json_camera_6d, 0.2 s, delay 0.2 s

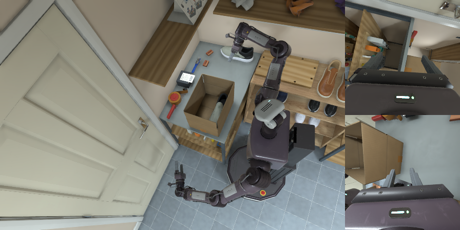R 423 -412 1548, -25 71 66, 31 -58 75, 40. L 51 385 1648, -4 -88 48, -34 -43 -83, 110. Base. Camera 2394, -23 -41 -88
{"right": {"position": [0.423, -0.412, 1.548], "rotation": [-0.918, -0.389, 0.075, 0.308, -0.583, 0.752], "gripper": 0.040}, "left": {"position": [0.051, 0.385, 1.648], "rotation": [-0.938, 0.196, 0.286, -0.344, -0.435, -0.832], "gripper": 0.110}, "base": [0.000, 0.000, 0.000]}

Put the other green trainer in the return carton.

{"right": {"position": [0.500, -0.466, 1.619], "rotation": [-0.822, -0.494, 0.283, 0.554, -0.576, 0.601], "gripper": 0.040}, "left": {"position": [0.051, 0.385, 1.648], "rotation": [-0.938, 0.197, 0.285, -0.344, -0.435, -0.832], "gripper": 0.110}, "base": [0.000, 0.000, 0.000]}
